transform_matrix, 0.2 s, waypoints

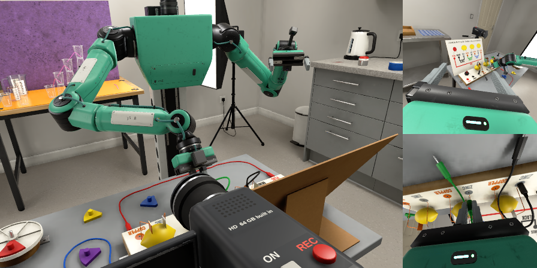R 732 -87 74, 62 11 -77, -18 98 -1, 11. L 475 323 339, 85 -49 -18, -50 -86 -2, 110. Camera 1319 -284 507, -88 28 -38, 32 95 -3
right matrix: -0.760 -0.177 0.625 0.732 -0.141 0.984 0.108 -0.087 -0.634 -0.006 -0.773 0.074; gripper: 0.011
left matrix: 0.151 -0.504 0.851 0.475 -0.107 -0.864 -0.492 0.323 0.983 -0.017 -0.185 0.339; gripper: 0.110

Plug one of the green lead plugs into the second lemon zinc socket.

right matrix: -0.758 -0.177 0.628 0.732 -0.137 0.984 0.113 -0.087 -0.638 0.000 -0.770 0.068; gripper: 0.000
left matrix: 0.151 -0.505 0.850 0.475 -0.108 -0.863 -0.493 0.323 0.983 -0.017 -0.185 0.339
